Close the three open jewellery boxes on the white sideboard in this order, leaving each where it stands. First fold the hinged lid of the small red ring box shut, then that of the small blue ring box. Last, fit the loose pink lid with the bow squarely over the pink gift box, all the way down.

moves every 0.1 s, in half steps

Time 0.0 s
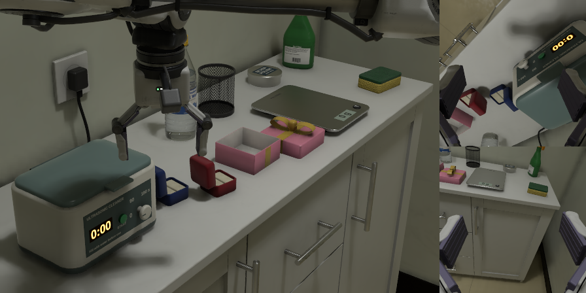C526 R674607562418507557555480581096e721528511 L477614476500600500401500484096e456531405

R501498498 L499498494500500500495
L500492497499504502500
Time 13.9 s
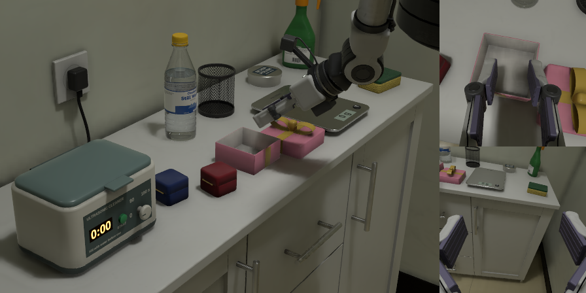C526 R674608563418507557555480581096e721527510 L521635563430563534544501590034e558532504

L578504565501500496500
L575504563499500494500
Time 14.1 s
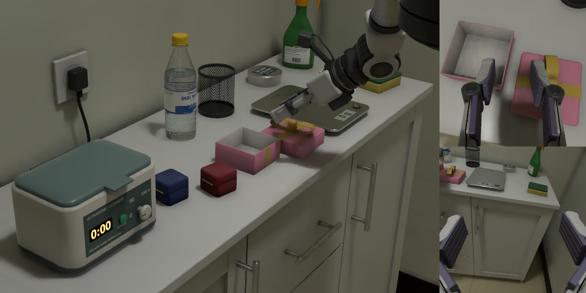C526 R674608563418507557555480581096e721527510 L529635570431564534544500590038e562537504

L564504552
L545502537
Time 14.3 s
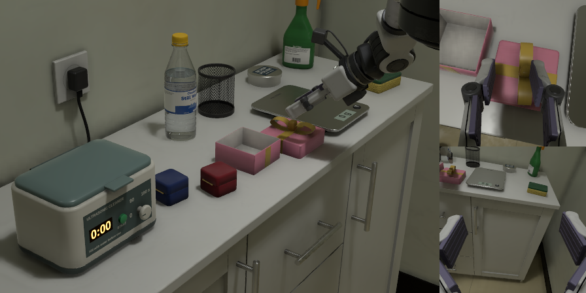C526 R674608563418507557555480581096e721527510 L537636576432566533544500590038e565544503

L522500517501500498500
hold
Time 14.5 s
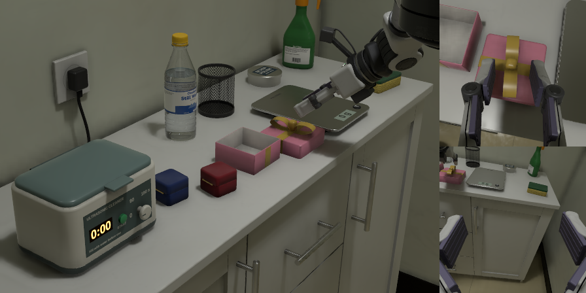C526 R674608563418507557555480581096e721527510 L540636579432566533543500590038e566548502

hold
hold
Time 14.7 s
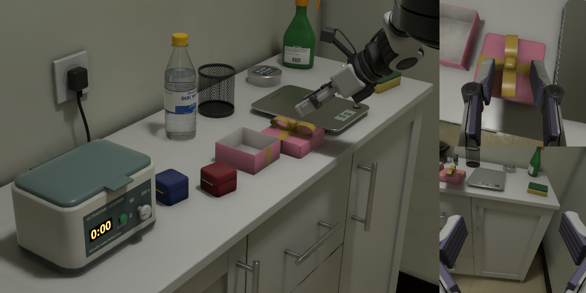C526 R674607563418507557555480581096e721527511 L540636579432566533543500590038e566548502

hold
hold
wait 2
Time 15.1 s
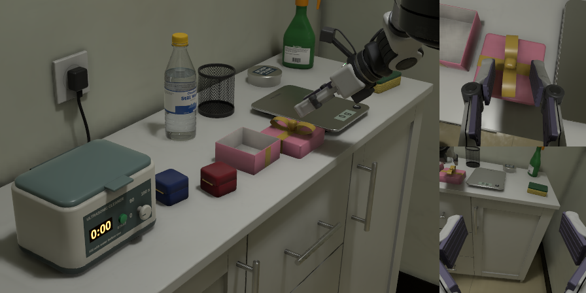C526 R674608563418507557555480581096e721527511 L540636579432566533544500590038e566547502

L480516503500502500500
L465536506
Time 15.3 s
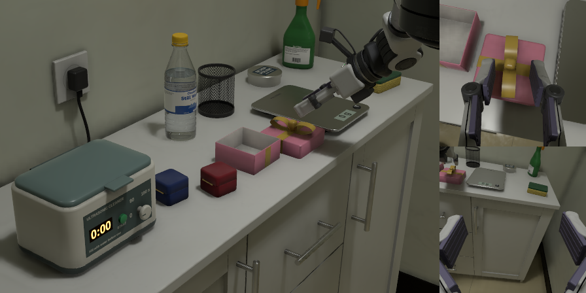C526 R674607562418507557555480581096e721527511 L539637579433566533544500590038e565549502

L464542508500502500500
L474534505
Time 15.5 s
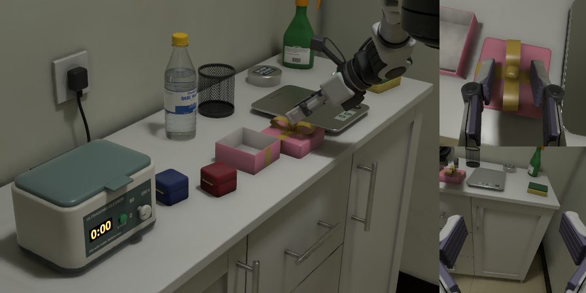C526 R674608563418507557555480581096e721527511 L535642580433566533544500590038e562555502

L483524502
L490518500
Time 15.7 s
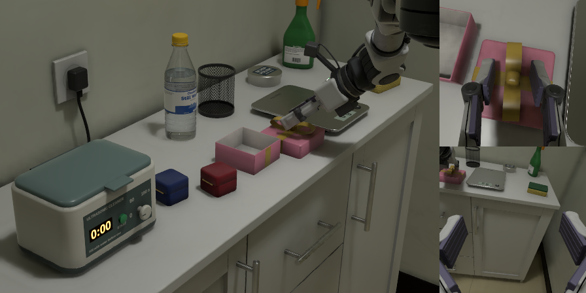C526 R674608563418507557555480581096e721527511 L533645581433566533545500590038e561560501

L494508498
hold
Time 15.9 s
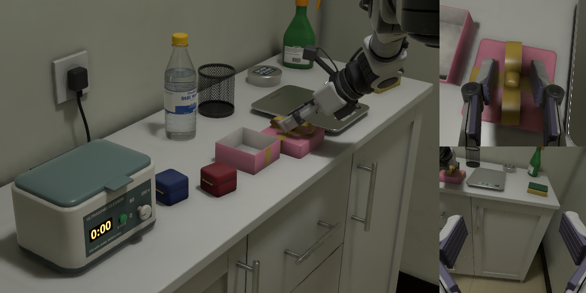C526 R674608562418507557555480581096e721527510 L533646582433566533545500590038e560563500

hold
L498498493500500500477
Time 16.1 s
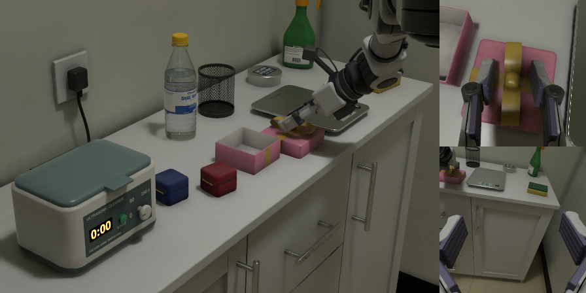C526 R674608563418507557555480581096e721527510 L532647582433566534545500589038e560563500

hold
hold
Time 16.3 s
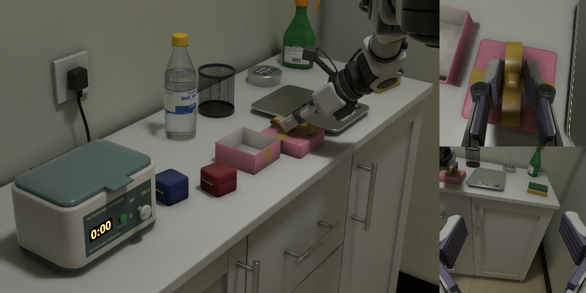C526 R674608563418507557555480581096e721527511 L532647582433566533545500589017e560563500

hold
hold
hold
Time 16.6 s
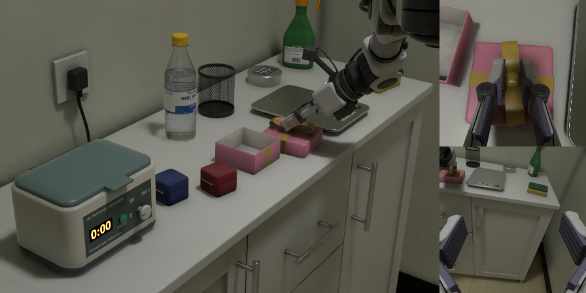C526 R674608563418507557555480581096e721527511 L532647582433566533545500589016e560563500

hold
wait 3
L497470490
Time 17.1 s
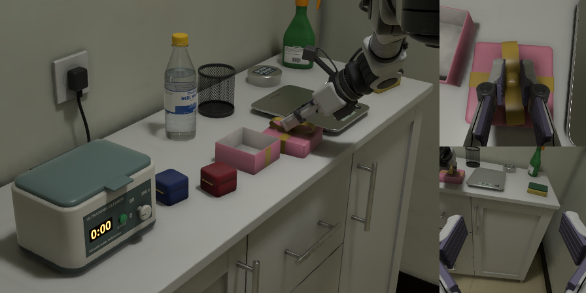C526 R674608563418507557555480581096e721527511 L532646581433566533545500589016e560563500

L493444487
L476426479
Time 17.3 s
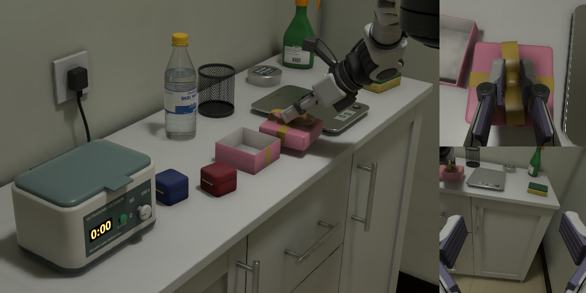C526 R674608563418507557555480581096e721527511 L532640580433566534545500589016e560555502

L463430466500500500500
L457446461
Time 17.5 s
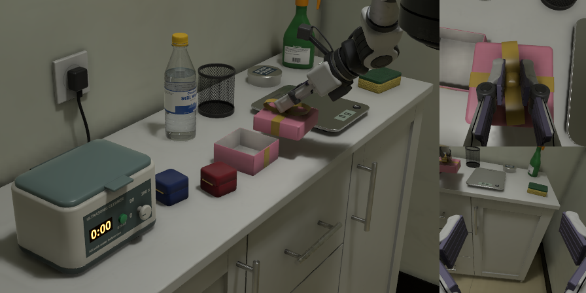C526 R674608563418507557555480581096e721527511 L528634577433566534545500589016e560543504

L458466463
L473484476
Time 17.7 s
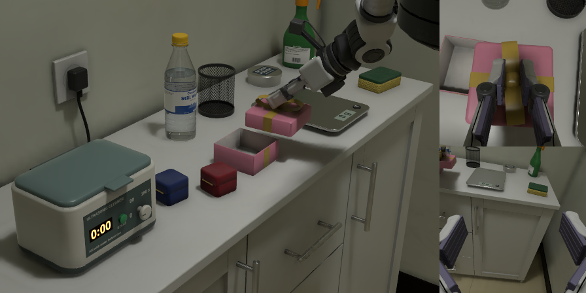C526 R674607562418507557555480581096e721527510 L524631574433566534545500589016e558536504

hold
hold
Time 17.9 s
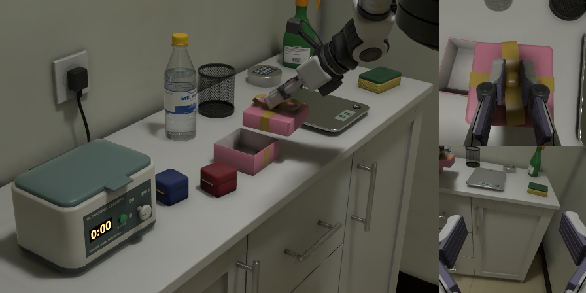C526 R674607563418507557555480581096e721527511 L523631574433566534545500589016e557534504

hold
hold
hold
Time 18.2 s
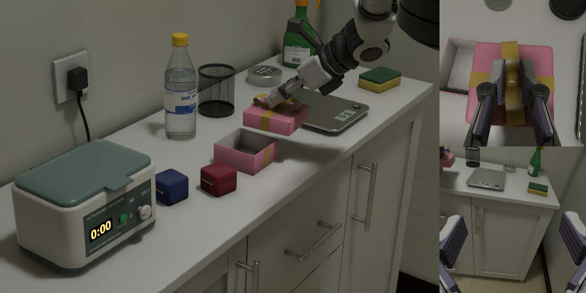C526 R674608563418507557555480581096e721527510 L523631574433566534545500589016e558534504

hold
L496498499
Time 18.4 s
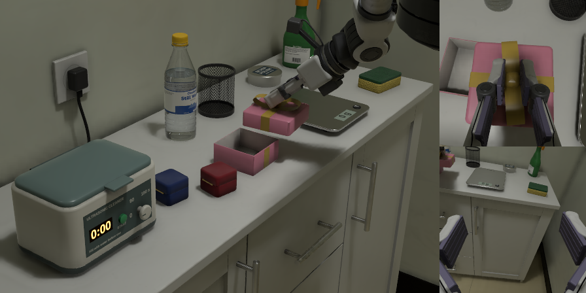C526 R674607562418507557555480581096e721527510 L523631574433566534545500589016e558534504

hold
hold
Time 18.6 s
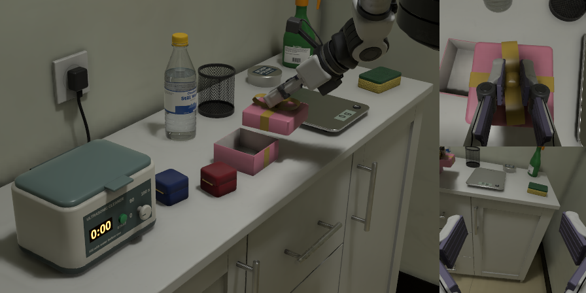C526 R674608563418507557555480581096e721527510 L523631574433566534545500589016e557535504

hold
L478498476499506504500
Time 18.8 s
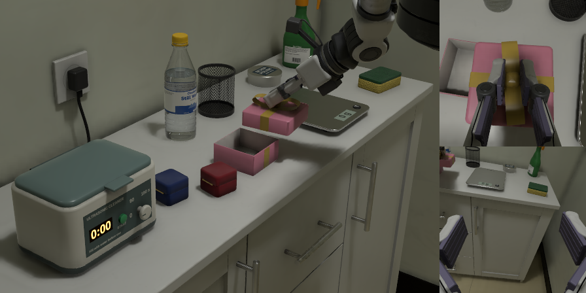C526 R674608563418507557555480581096e721527510 L523631574433566534545500589016e557535504

L456498456498512509500
L446500446499514512500
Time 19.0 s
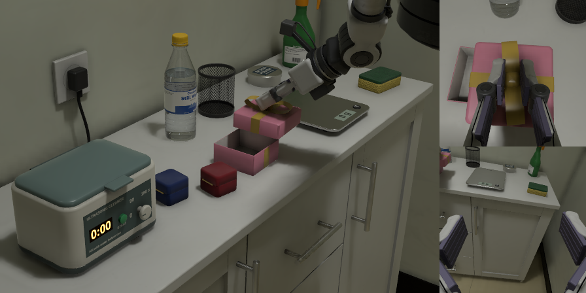C526 R674608563418507557555480581096e721527511 L518631569432563537549503587016e555531504

L449504448499512512500
L462510461498508509500
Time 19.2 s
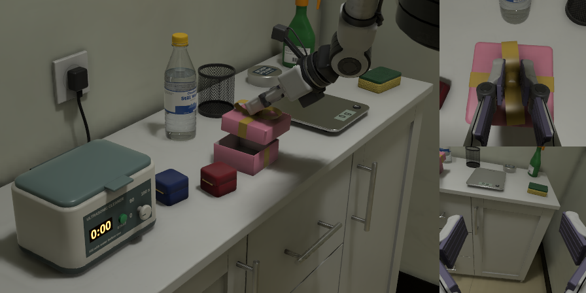C526 R674607562418507557555480581096e721527510 L513631564431561539553505585016e553529504

L477516474499504504500
L489518489500502503500
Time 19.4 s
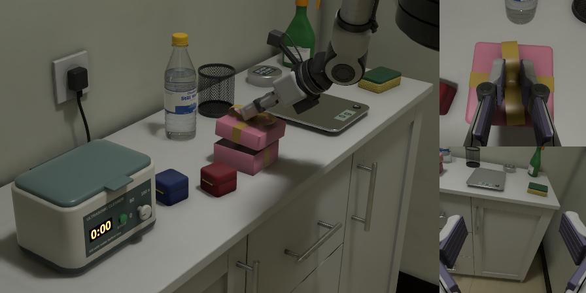C526 R674607563418507557555480581096e721527510 L511633562431560540554506584016e551530504

L492516494
L494510495
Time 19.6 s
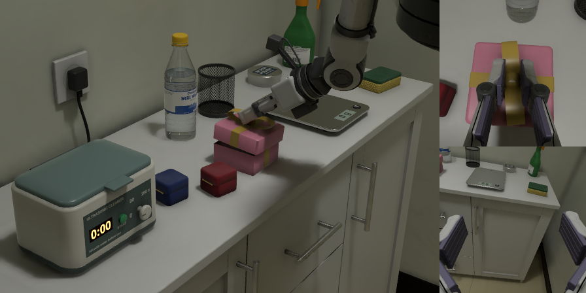C526 R674608563418507557555480581096e721527510 L511635562431560540554506584016e550532504

L494506495
L494504495500500497500
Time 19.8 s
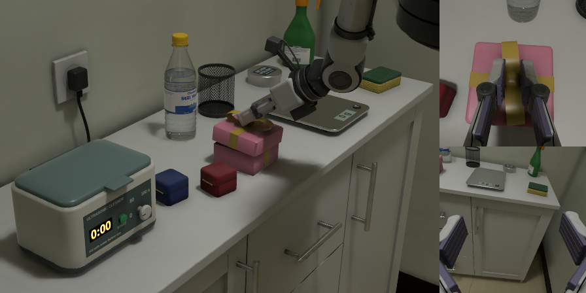C526 R674608563418507557555480581096e721527510 L510636562431560540554506584016e550532504

L494506495501500496500
L492510497502500491500
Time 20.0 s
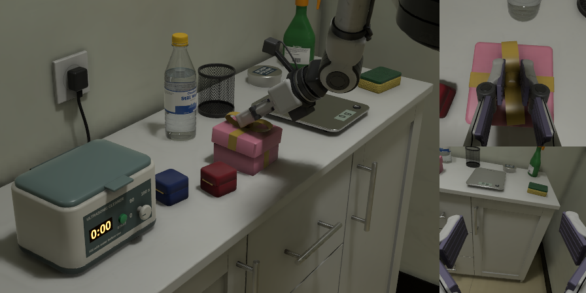C526 R674607563418507557555480581096e721527510 L510636562432561540554505584016e549532504

L494516495503500490500
L494520498503500490500
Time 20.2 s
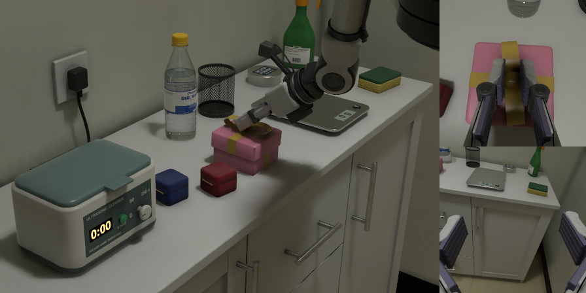C526 R674608563418507557555480581096e721527510 L509638562434563541554502584016e547533504

L495524496502500491500
L497520498
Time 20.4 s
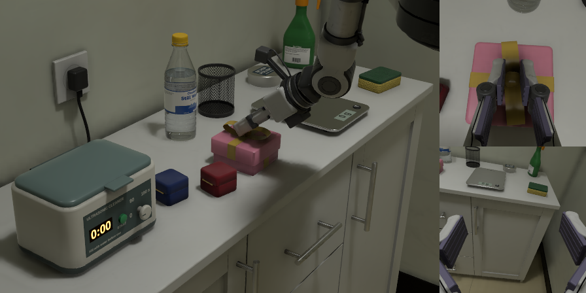C526 R674608563418507557555480581096e721527510 L509641562436565541554500584016e546534504

L500516497
hold
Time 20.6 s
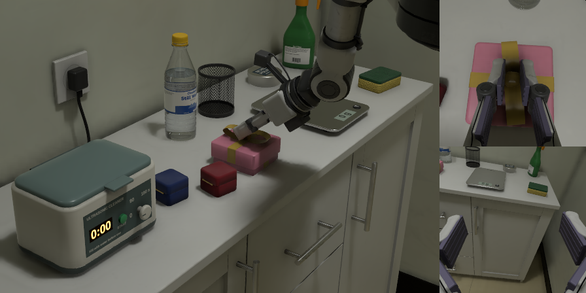C526 R674608563418507557555480581096e721527510 L509643562436565541554500584016e546536504

L500502497
hold
hold
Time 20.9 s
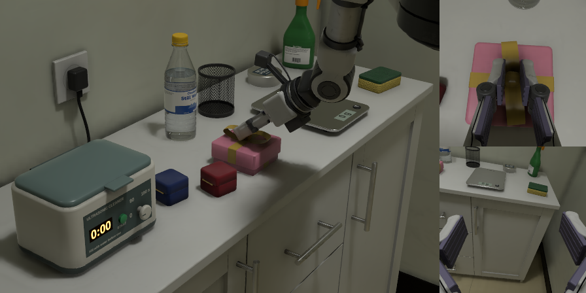C526 R674607562418507557555480581096e721527511 L509643562436565541554500584016e546536504

hold
L498498496500500500521
hold
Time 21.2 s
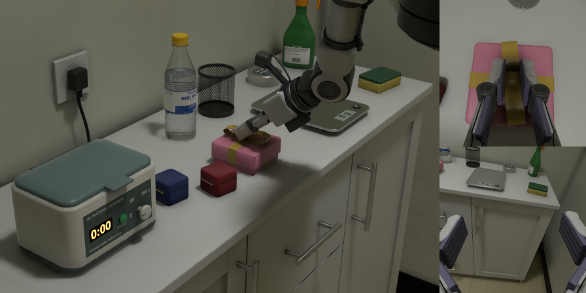C526 R674608563418507557555480581096e721527511 L509643562436565541554500584016e546536504

hold
hold
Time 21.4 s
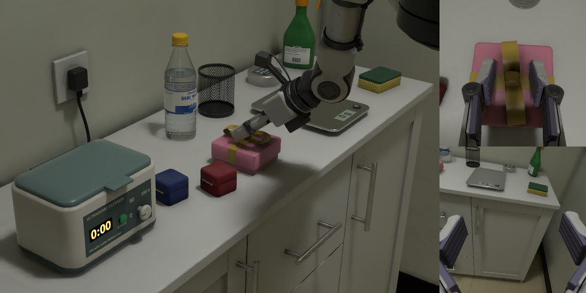C526 R674608563418507557555480581096e721527511 L509643562436565541554500584037e546536504

L500494497
L500476497
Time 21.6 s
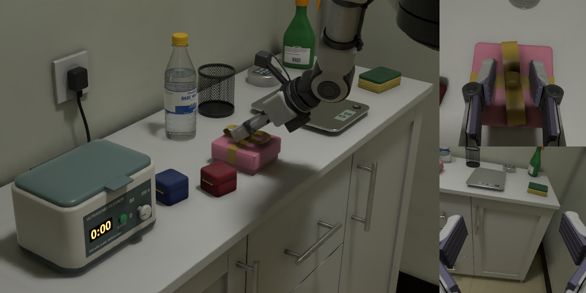C526 R674608563418507557555480581096e721527510 L509642562436565541554500584037e546536504

L504454495500500500513
L513434487
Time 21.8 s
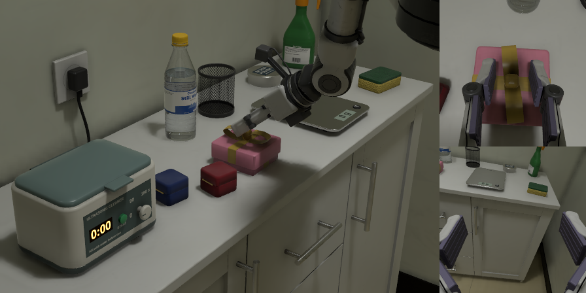C526 R674608563418507557555480581096e721527511 L509638562436565541554500584037e547532504

L523422480500500500540
L534424473500500500533
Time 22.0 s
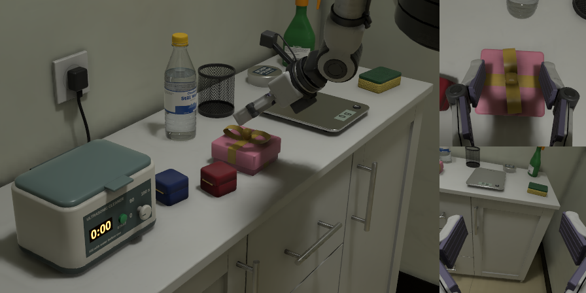C526 R674608563418507557555480581096e721527511 L512631560436565542554500584072e549524503

L540432471500500500525
L535446474
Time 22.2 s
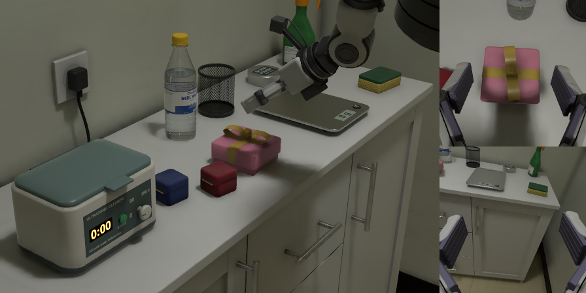C526 R674607562418507557555480581096e721527511 L516624557436565542555500584091e554517502

L526462480
L513482487
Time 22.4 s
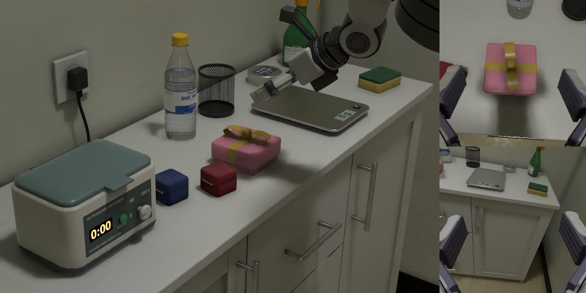C526 R675608562418507557555480581096e721527511 L519619555436564542555500584096e558512501

hold
L497498498
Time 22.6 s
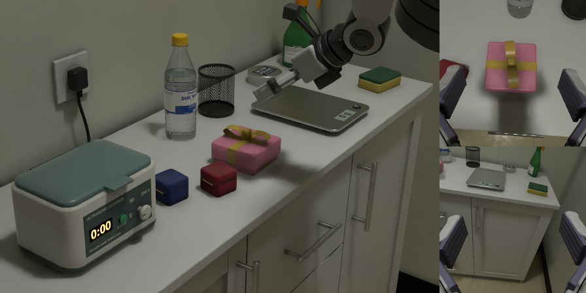C526 R674608563418507557555480581096e721527511 L520619555436565542555500584096e558511500

hold
hold
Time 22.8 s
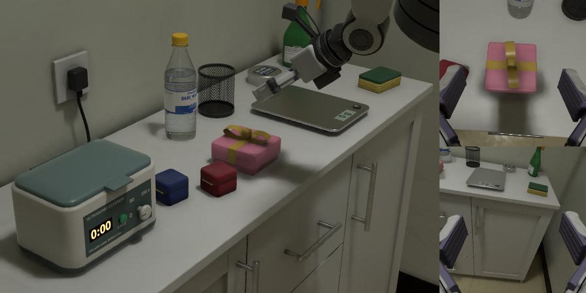C526 R674608563418507557555480581096e721527511 L520619555436565541554500584096e558511500

hold
hold
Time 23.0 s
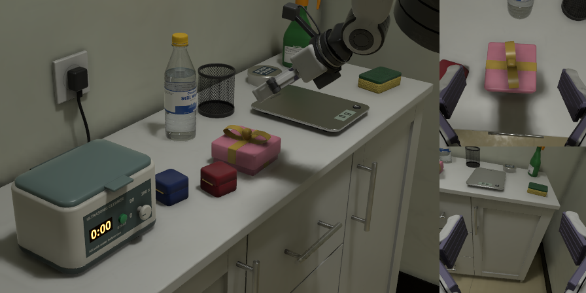C526 R674608563418507557555480581096e721527511 L520619555436565541554500584096e558511500

L500500497
hold
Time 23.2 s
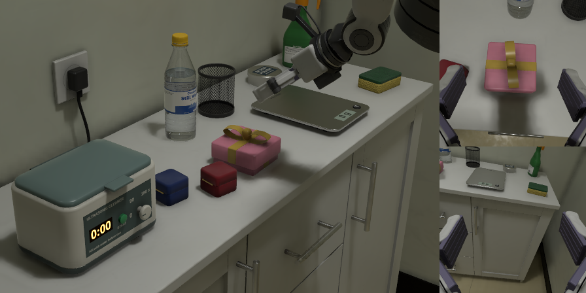C526 R674608563418507557555480581096e721527511 L520619555436565541554500584096e559511500

hold
L500498497
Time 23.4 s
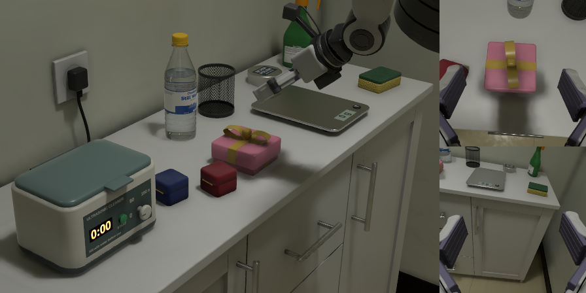C526 R674608563418507557555480581096e721527511 L520619555436565541554500584096e559511500

hold
hold
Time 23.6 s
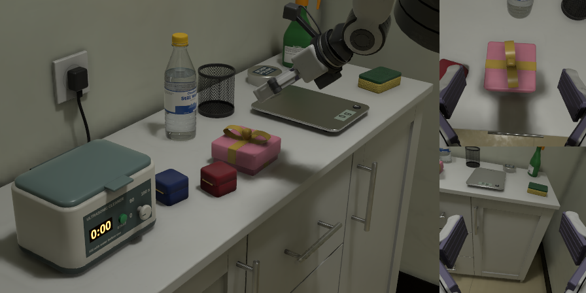C526 R674608563418507557555480581096e721527511 L520619555436565541554500584096e559511500

hold
hold
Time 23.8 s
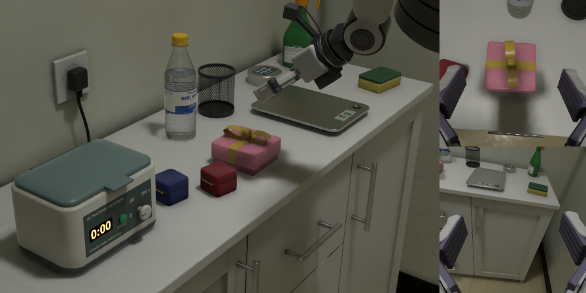C526 R674608563418507557555480581096e721527511 L520619555436565541554500584096e559511500

done
